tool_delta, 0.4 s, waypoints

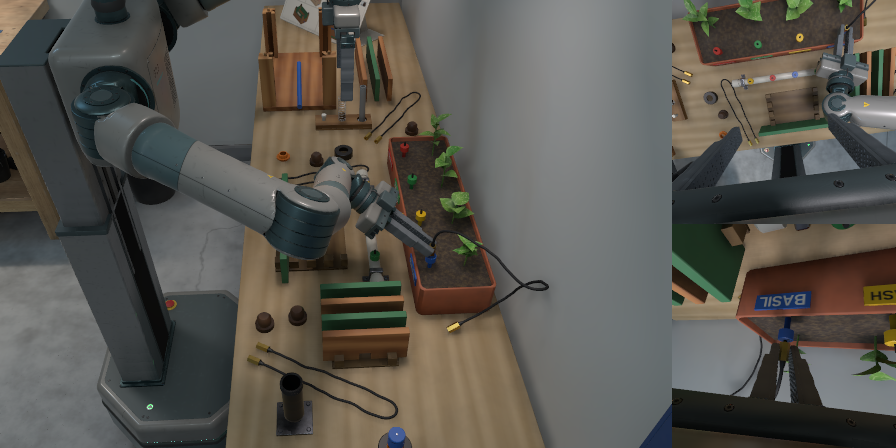R 202 916 912, 80 54 -28, 33 0 94, 15. L 18 617 1117, 0 100 0, 6 0 -100, 128. Base. Camera 1055, 0 68 73, 100 0 0

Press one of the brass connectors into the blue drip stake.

R514500508500504499485 L502500501500500500500 B500500500
